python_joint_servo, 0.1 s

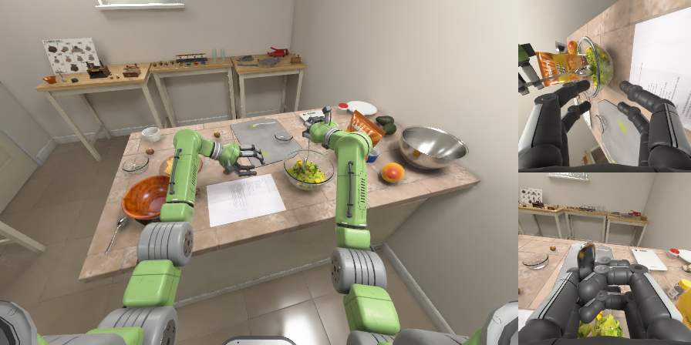R joints 7 8 55 63 45 -65 78, 770 -186 258, 93 27 -26, 31 -94 12, 0, tips 20 22 118, 18 -13 84, -18 -18 89, -18 13 117. L joints 2 20 56 31 93 -112 -33, 659 11 149, 18 -83 -53, -11 52 -85, 42, tips 19 29 147, 18 -29 147, -18 -29 147, -18 29 147. Torso joints 707. Base. Head 0 45. Camera 117 1 647, 71 0 -71, 0 -100 0
right.servo_j([0.125, 0.137, 0.966, 1.101, 0.793, -1.134, 1.358])
right.gripper.move(0.000)
right.move_thumb(0.020, 0.022, 0.118)
right.move_index(0.018, -0.013, 0.084)
right.move_middle(-0.018, -0.018, 0.089)
right.move_ring(-0.018, 0.013, 0.117)
left.servo_j([0.039, 0.357, 0.986, 0.549, 1.626, -1.953, -0.575])
left.gripper.move(0.042)
left.move_thumb(0.019, 0.029, 0.147)
left.move_index(0.018, -0.029, 0.147)
left.move_middle(-0.018, -0.029, 0.147)
left.move_ring(-0.018, 0.029, 0.147)
torso.move(0.707)
base.move(0.000, 0.000, 0.000)
head.move(0.000, 0.780)

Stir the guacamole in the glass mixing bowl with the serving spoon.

right.servo_j([0.168, 0.172, 1.028, 1.081, 0.764, -1.240, 1.423])
right.move_thumb(0.020, 0.032, 0.106)
right.move_index(0.018, -0.020, 0.082)
right.move_middle(-0.018, -0.025, 0.087)
right.move_ring(-0.018, 0.022, 0.106)
left.servo_j([0.039, 0.356, 0.987, 0.550, 1.625, -1.953, -0.574])
left.move_thumb(0.019, 0.028, 0.147)
left.move_ring(-0.018, 0.028, 0.147)
